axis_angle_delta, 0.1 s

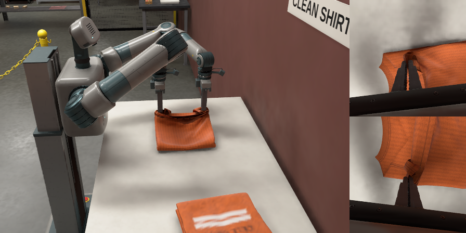R 389 122 903, 0 0 -100, 0 -100 0, 3. L 614 123 903, 0 0 -100, 0 -100 0, 6. Base. Camera 340 -1469 1733, 7 87 -48, 100 -8 -1

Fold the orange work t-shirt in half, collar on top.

right position: 0.0 2.5 -2.4; rotation: 0.92 -0.36 -0.14 0.3; gripper: 0.2
left position: 0.0 2.5 -2.4; rotation: 0.99 -0.17 0.00 0.2; gripper: 0.7
base: 0.0 0.0 0.0
